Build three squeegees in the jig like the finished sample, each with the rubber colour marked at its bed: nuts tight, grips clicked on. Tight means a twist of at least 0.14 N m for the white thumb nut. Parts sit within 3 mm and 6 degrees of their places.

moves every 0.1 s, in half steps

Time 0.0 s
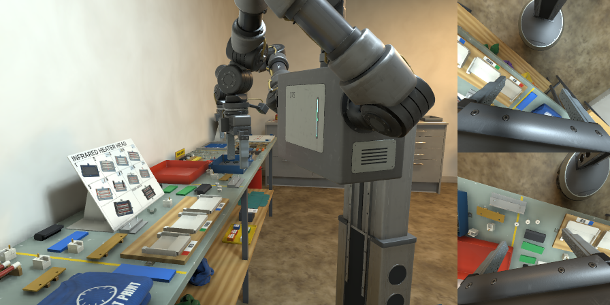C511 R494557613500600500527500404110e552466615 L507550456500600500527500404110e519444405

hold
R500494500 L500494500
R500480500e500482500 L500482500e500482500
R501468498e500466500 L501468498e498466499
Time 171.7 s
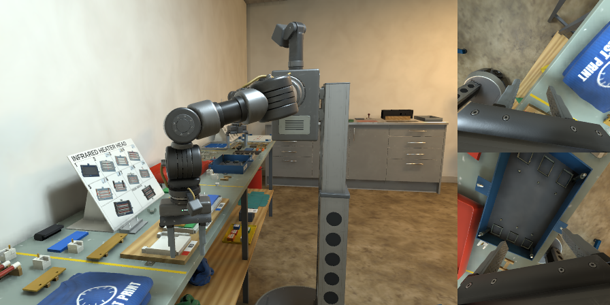C511 R509584723500600500588500548110e557491750 L478594415499600501401500485055e530507440

hold
hold
B500500496
L500500500 B500500483
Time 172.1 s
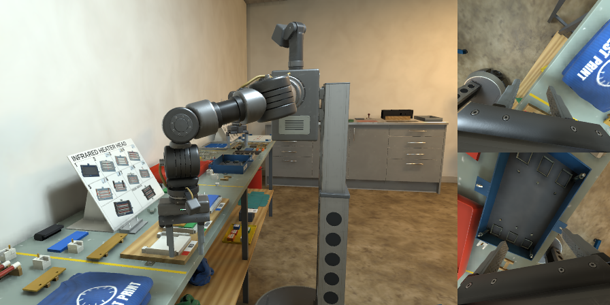C511 R510584723500600500588500547110e558491750 L476594416500600500401500485055e529507440

B500500465
R503502504 L496498505 B500500450
B500500440
R503502504 B500500437
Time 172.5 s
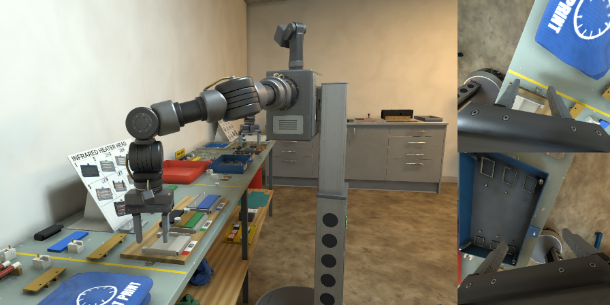C511 R532585734500600500595500532110e580491752 L449594436500600500400500501055e509507449

B500500439
B500500447
B500500460
B500500476
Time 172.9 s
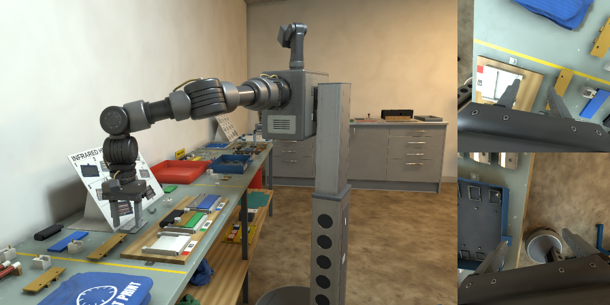C511 R553585740500600500598500518110e606491750 L428594457500600500401500515055e487507463

R498498499 L501502498 B504500492
R496498498 L502502496 B515500500
B530500501
L494502504 B540500500
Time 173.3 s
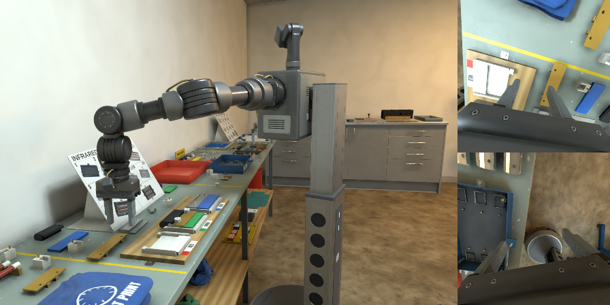C511 R547584743499600501598501518110e602491753 L421594461499600501401499516055e480507468

L489502508 B540500501
B532500501
B516500500
hold
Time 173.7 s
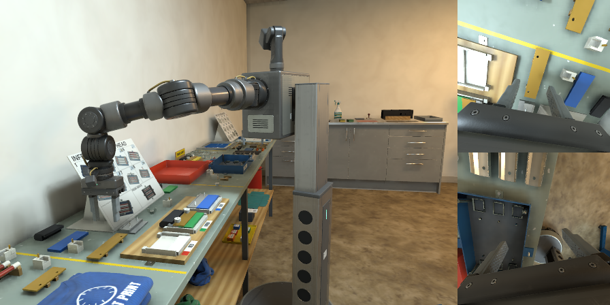C511 R535585751501600500598499518110e591491760 L410594469501600500401501516055e468507475

hold
hold
hold
hold
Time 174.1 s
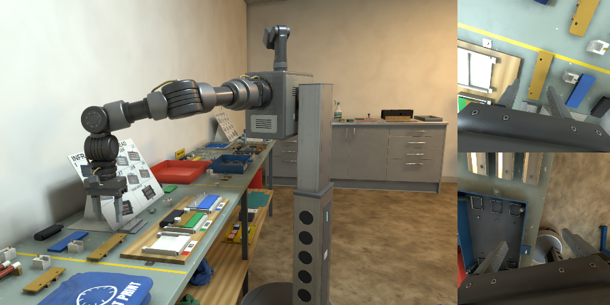C511 R537584750500600500598500518110e591491760 L411594467500600500401500516055e469507474

hold
hold
hold
hold
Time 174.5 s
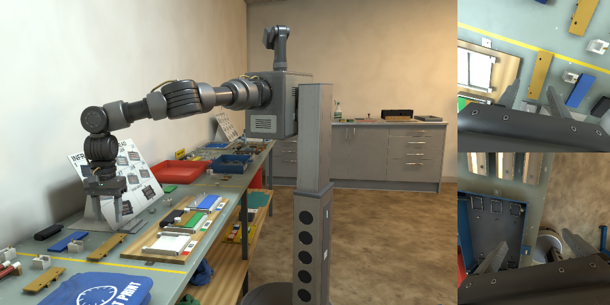C511 R537584749500600500598500518110e591491760 L412594467500600500401500516055e469507475

hold
L487528514
L481554522500502500500
L482558520498504499500
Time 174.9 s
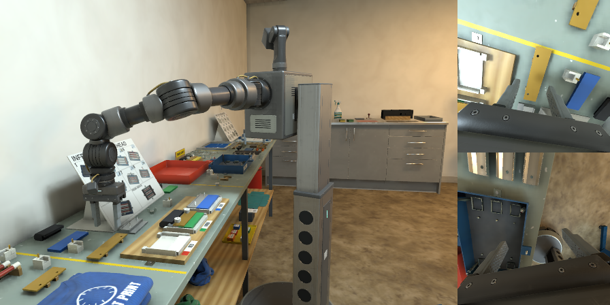C511 R537584750500600500598500518110e591491760 L409601470500600500401500517055e466508477

L484544515
L492524507
L498508504
hold
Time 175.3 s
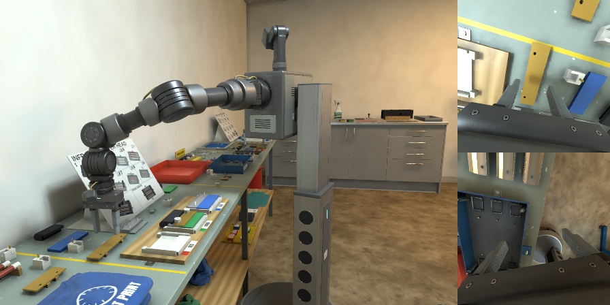C511 R537584750500600500598500518110e591491760 L407605472500600500402500517055e462509479

hold
hold
L499524497
L501548498502502501500
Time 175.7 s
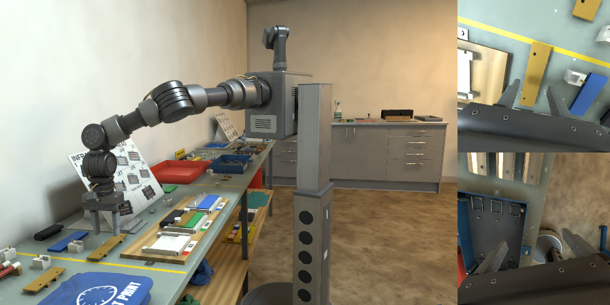C511 R537584750500600500598500518110e591491760 L407608471500600500402500517055e461509480

L503552499
L501538498
L501520498
L503508499
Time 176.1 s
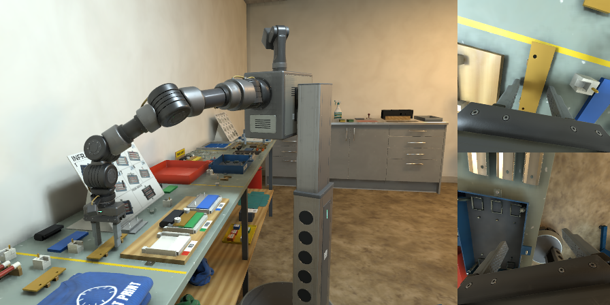C511 R537584750500600500598500518110e591491760 L408615471500600500402500518055e459511482

hold
L500500500
L498500499500500500475
hold
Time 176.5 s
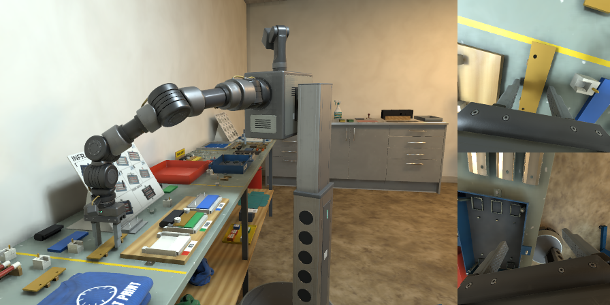C511 R537584750500600500598500518110e591491760 L407616471500600500402500518050e459511482

L500500500
hold
hold
hold
L500466500500502500500
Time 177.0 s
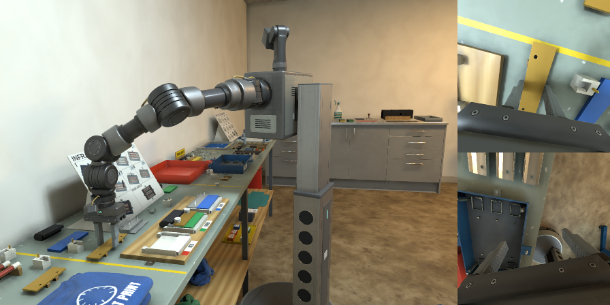C511 R537584750500600500598500518110e591491760 L408615471500600500402500518039e458511482

L501430503500506500500
L507400514500516500500
L515396534500530500500
L525426565501550498500
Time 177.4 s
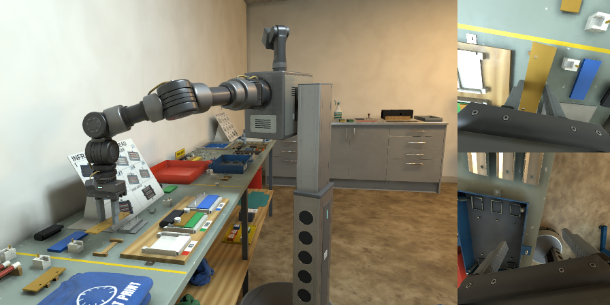C511 R537584750500600500598500518110e591491760 L409596476499600500406499533039e466507476

L532470591499566497500
L535494605499574497500
L536500607501576498500
L537500608503576499500
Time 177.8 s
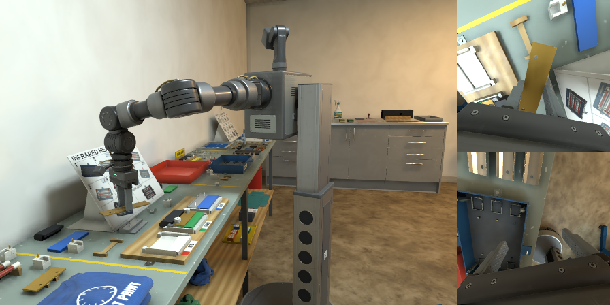C511 R537584750500600500598500518110e591491760 L416594496500600499435500576039e469507474

L541500610503576499500
L540500607503576499500
L537500608501576498500
L537500608500576500500
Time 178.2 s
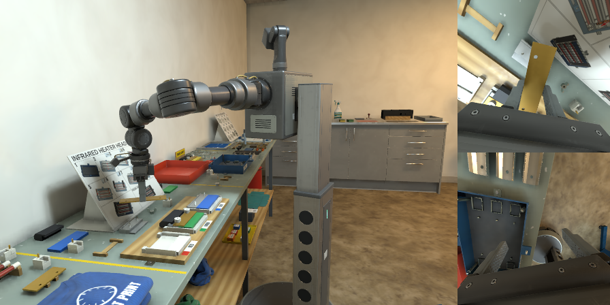C511 R537584750500600500598500518110e591491760 L424594518500600500483500598039e465507477

L538500611500576500500
Re498500499 L539500609501576498500e444494544
L538500606501576498500e436490552
L537498608503576499500
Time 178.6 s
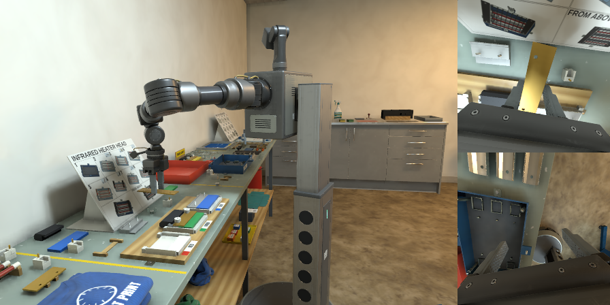C511 R537584750500600500598500518110e591491760 L432594540499600499536501593039e454506486

L538500606501574498500
L539498609501576498500
Re502500501 L538500606501574498500e429484599
L538500606500574500500e429482608
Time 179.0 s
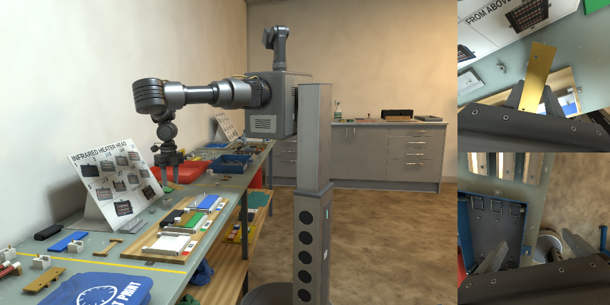C511 R537584750500600500598500518110e591491760 L440594562500600500579500561039e439505504

L537498604500574500500e437486619
L539498605501574498500e447484627
L536498606503574499500e457476634
L538498606503574499500
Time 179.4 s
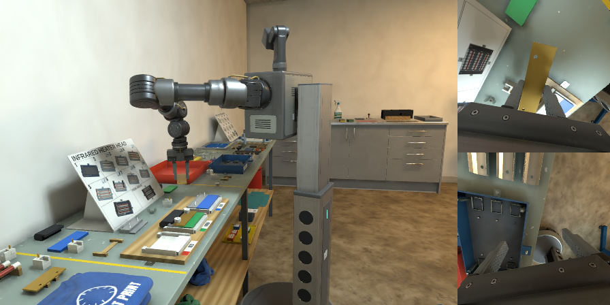C511 R537584750500600500598500518110e591491760 L448594584500600500599500512039e427501530

L538498606500574500500
L537500604500574500500
L537500604500574500500
L539500605503574499500e505496622
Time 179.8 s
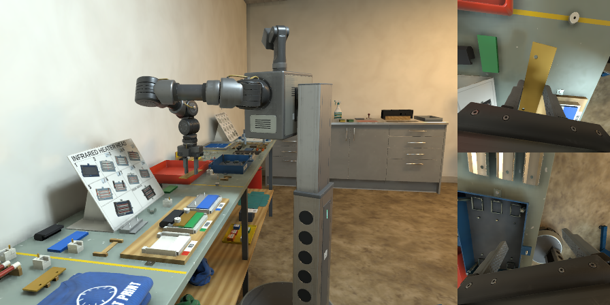C511 R537584750500600500598500518110e591491760 L456594606500600499592500460039e424500558

L535498603503572499500
L532498591500564500500
L529498575500552500500
L519498553502536501500
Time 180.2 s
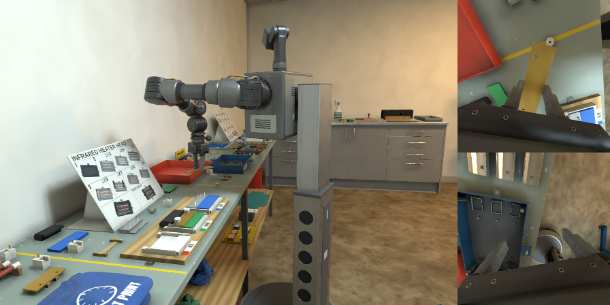C511 R537585750500600500598500518110e591491760 L462594624500600500567500425039e427500580

L511498532503524499500
L505500513
L500500504500504500500
hold
